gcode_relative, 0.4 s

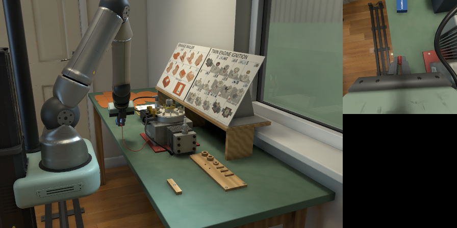R 298 378 81, 5 51 -86, 100 -6 2, 9. Base. Camera 41 -996 539, 33 90 -29, 94 -35 0

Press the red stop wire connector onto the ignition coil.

G91 G1 X1.3 Y-16.8 Z23.6 A-13.1 B0.2 C8.5 S0.4
